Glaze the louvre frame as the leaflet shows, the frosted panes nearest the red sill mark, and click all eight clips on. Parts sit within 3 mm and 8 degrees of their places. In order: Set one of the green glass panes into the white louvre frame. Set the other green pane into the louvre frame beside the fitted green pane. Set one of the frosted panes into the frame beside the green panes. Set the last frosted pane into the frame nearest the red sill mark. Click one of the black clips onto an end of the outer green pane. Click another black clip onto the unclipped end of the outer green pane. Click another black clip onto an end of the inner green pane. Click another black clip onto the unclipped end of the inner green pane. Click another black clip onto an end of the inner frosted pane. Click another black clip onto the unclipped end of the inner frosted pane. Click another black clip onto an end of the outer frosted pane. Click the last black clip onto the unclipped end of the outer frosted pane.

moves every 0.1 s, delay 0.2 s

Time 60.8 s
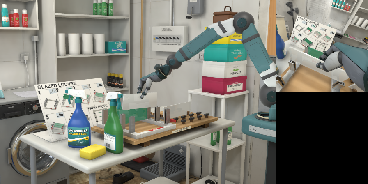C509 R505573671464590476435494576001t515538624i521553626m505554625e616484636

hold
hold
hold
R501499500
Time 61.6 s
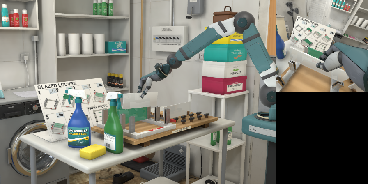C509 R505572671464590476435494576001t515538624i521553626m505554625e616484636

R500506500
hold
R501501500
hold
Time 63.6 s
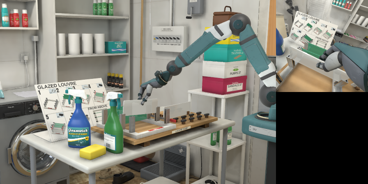C509 R505582672465591476435495576001t516538624i521553626m505554625e613486638

R500522499
R500520499500500501500
R500516500
R500510500
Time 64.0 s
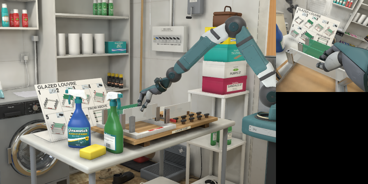C509 R505590671465590476435495576001t516538624i521553626m505554625e608489639

R500506500
hold
hold
hold
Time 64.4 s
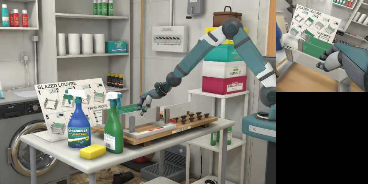C509 R505595671464590476435494576001t516538624i521553626m505554625e606491640

Rt501505498i499496498m500498499
R500500499t499500500i500499500m500499500
Rt500498500i500502500m500502500
Rt500496500i500504500m500505500
R501500500t500492500i500510499m500509500
Ri500511499
Rt500497500i500507500
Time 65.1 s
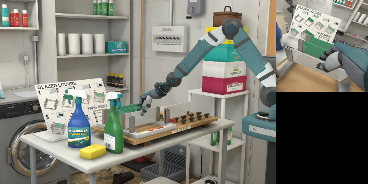C509 R505594671464590476435494576005t515535624i521555626m505556625e605491640

Ri500502500
R500496500
R500488500
R500480500
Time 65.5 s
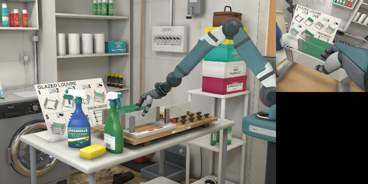C509 R505594671464590476435494576019t515530624i521564625m505563625e606491640

R500476500
R496478503501499499500
R489484509503497496500
R484492513504496495500
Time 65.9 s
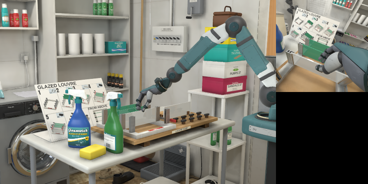C509 R505587671464590476435494576019t515530624i521564625m505563625e609488639

R485498513504496496500
R491500509503497498500
R496500504
hold
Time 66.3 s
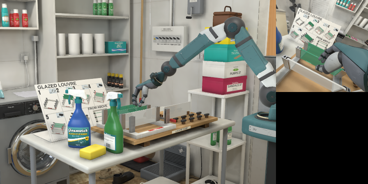C509 R500583676470593479431494573019t515530624i521564625m505563625e607490640

hold
hold
B498500500
B490500500
B479500500
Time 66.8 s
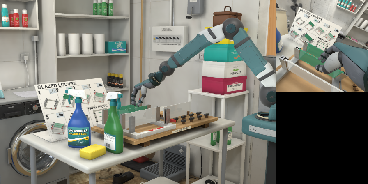C509 R499583677471593480431494572019t515530624i521564625m505563625e606491641

B467500500
B457500499
B448500499
B441500499
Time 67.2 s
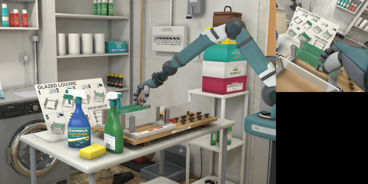C509 R504584682471593480431494572019t515530624i521564625m505563625e611491646

B435500499
B432500499
B431500499
B431500499
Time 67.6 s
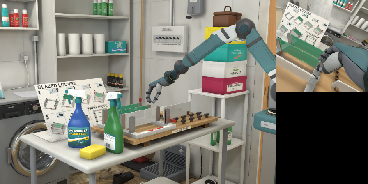C509 R521583699471593480431494572019t515530624i521564625m505563625e628491663

B434500499
B439500499
B446500499
B454500499
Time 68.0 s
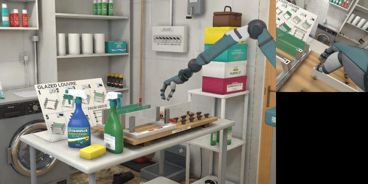C509 R542583720471593480431494572019t515530624i521564625m505563625e649491683

B464500500
B474500500
B486500500
hold
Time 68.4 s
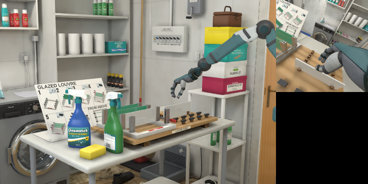C509 R556583734470593480431494572019t515530624i521564625m505563625e663491697

hold
hold
hold
hold
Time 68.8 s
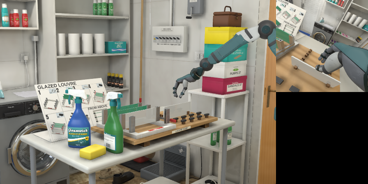C509 R559583736471593480431494572019t515530624i521564625m505563625e665491700

hold
R499508499
R499517498
R499525498
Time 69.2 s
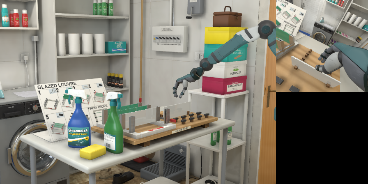C509 R559583737471593480431494572019t515530624i521564625m505563625e665491700

R499526498
R499521499
R500517499
R500514500
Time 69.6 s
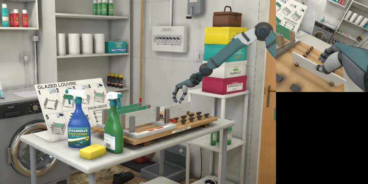C509 R558592736471593480431494572019t515530624i521564625m505563625e661493701

R500511500
R500506500
hold
hold
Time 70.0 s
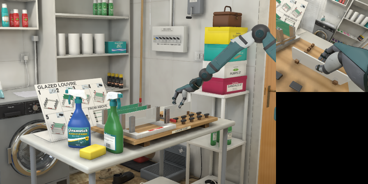C509 R558598736471593480431494572019t515530624i521564625m505563625e658496702

Rt500505500i500496500m499495500
hold
R500500500t500505500i500496500m500495500
Rt500504500i500495500m500494500
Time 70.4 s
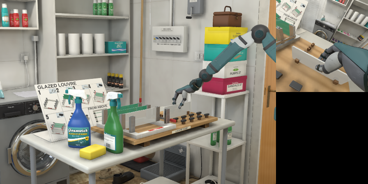C509 R558599736471593480431494572015t515532624i521562625m504561626e658496702

Rt500504500i500495500m500494500
Rt500504500i500495500m500494500
Rt500505500i500495500m500495500
Rt500499500i500495500m500499499
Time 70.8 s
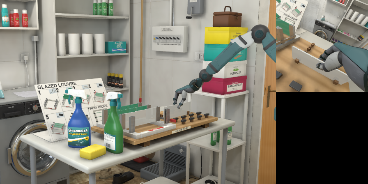C509 R558599736470593480431494572004t515537625i521556625m504555626e658496702

Rt500504498i500498499m500497498
Rt501509497i499497498m501497498
Rt501513495i499496497m501496498
Rt501512496
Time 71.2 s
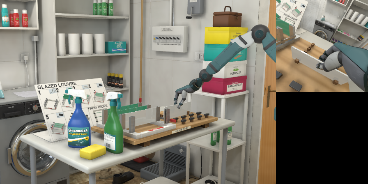C509 R558599736471593480431494572002t515536625i521553626m504553626e658496702

Rt501510497
Rm500495498
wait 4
R500500501
hold
hold
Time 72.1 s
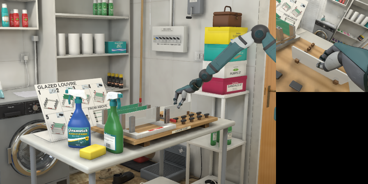C509 R558599736471593480431494572001t516538624i521554625m504554626e658496702

R501500500
hold
R500496500
R500489500
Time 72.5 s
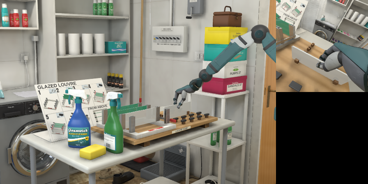C509 R558599736471593480431494572001t516538624i521554625m504554626e658496702

R500481500
R501474500
R500466500
R500458500
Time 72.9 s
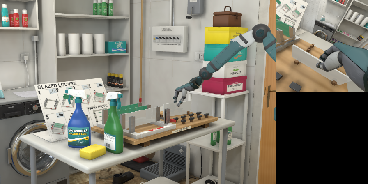C509 R558595736471593480431494572001t516538624i521554625m504554626e660495702

R502452498
R507451495
R516462488499500500500
R529479479498500501500
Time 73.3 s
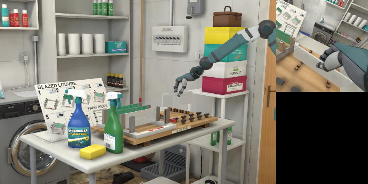C509 R558579736470593480431494572000t516538624i521554625m504553626e667489699

R537494473498500501500
R538499472498500501500
R532500476498500501500
R523500482498500501500
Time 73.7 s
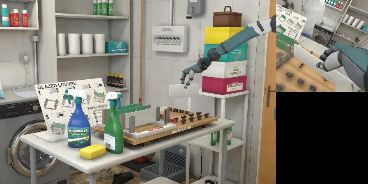C509 R569569728469593478431494572000t516538624i521554625m504553626e680482693

R514500489
hold
hold
hold
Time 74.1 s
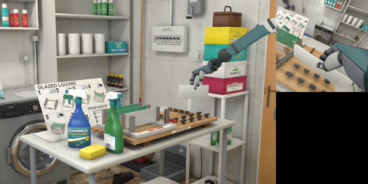C509 R579569721467591476432494573000t516538624i521554625m504553626e690479688

hold
hold
B506500500
Rt499510497 B516500500
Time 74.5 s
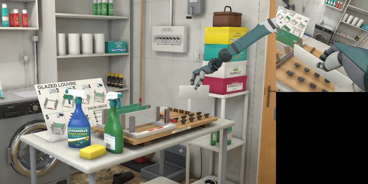C509 R579569720468592476431495573000t516538624i521554625m504553626e690479688

R499500498 B528500500
B538500501
B548500501
B556500501
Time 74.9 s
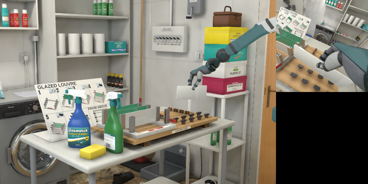C509 R574569715468592476431495573000t515538624i521554625m504553626e686479684

B563500501
B567500501
B569500501
B569500501
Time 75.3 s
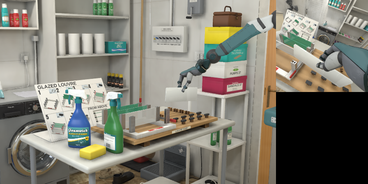C509 R557569698468592476431495572000t515538624i521554625m504553626e670479668

B567500501
B562500501
B556500501
B548500500
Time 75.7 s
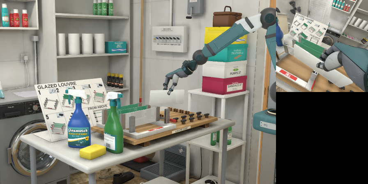C509 R536569677468592476431495572000t515538624i521554625m504553626e649479648

B539500500
B528500500
B516500500
hold
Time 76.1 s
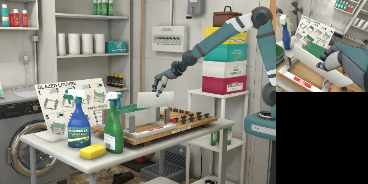C509 R523569664468592476431495572000t515538624i521554625m504553626e635479634

hold
hold
hold
R496501497501498500500
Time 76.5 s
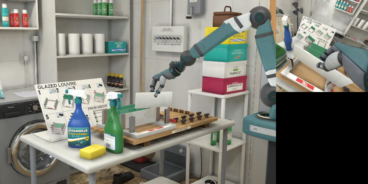C509 R521569662468592476431495572000t515538624i521554625m504553626e632479631

R493502495502497499500
R491504493502496499500
R491504493502496499500
R492504494502497500500
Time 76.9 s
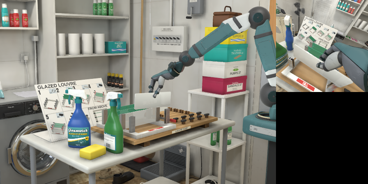C509 R519570661469592476429494570000t515538624i521554625m504553626e631479631

R494504495501497500500
R497503497
hold
hold
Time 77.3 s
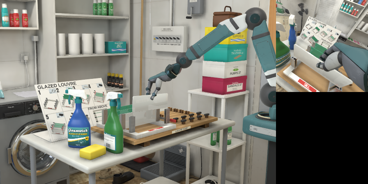C509 R516572659471593477425493566000t515538624i521554625m504553626e627480631

R500499500
R499500501
R499502501
R500503500
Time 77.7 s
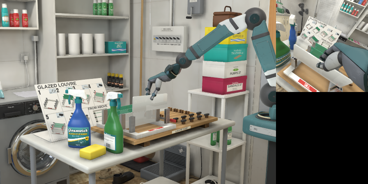C509 R516572659471593477425493566000t515538624i521554625m504553626e627480632

R501505500500500500500
R501505500
R500504500
hold
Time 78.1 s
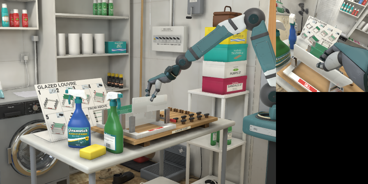C509 R516574659471593477425493566000t515538624i521554625m504553626e626481632

hold
R501500500
hold
hold
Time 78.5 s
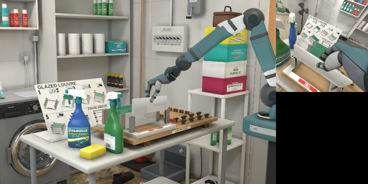C509 R516575659471593477425493566000t515538624i521554625m504553626e625481632

hold
R500500500
R501502501
R502503501
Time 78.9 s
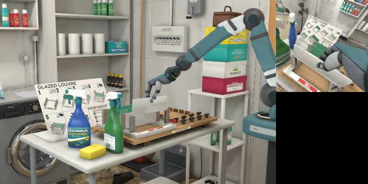C509 R516575659471593477425493566000t515538624i521554625m504553626e625481632

R502503501
R501504501
R500506501
R500508500
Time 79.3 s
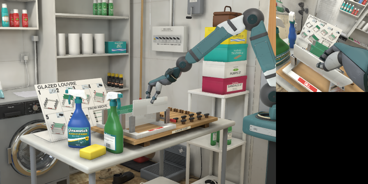C509 R517576659471593477426493566000t515538624i521554625m504553626e625481632

R500509500
R500513499
R500517499
R499521499
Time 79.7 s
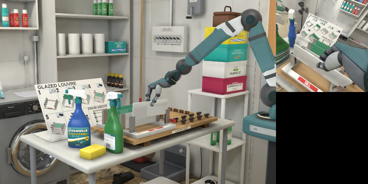C509 R516580659471593477426493566000t515538624i521554625m504553626e623482633

R499522499
R500521499
R500517500
R500511500
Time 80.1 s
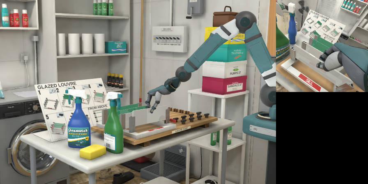C509 R516589659471593477425493566000t515538624i521554625m504553626e618484634

R500506500
R500502500
Rt501510496
hold
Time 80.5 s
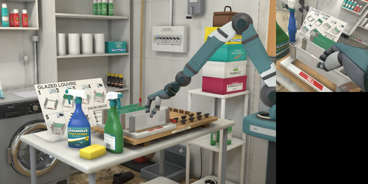C509 R516594659471593477425493566000t515538624i521554625m504553626e614485635

hold
R500500500t500505498i500497499m500498499
Rt500500501i500501500m500500501
Rt500498500i500502500m500502500
Rt500496500i500504500m500505500
Rt500490499i500511500m500510500
Rt500490499i500509500m500512499
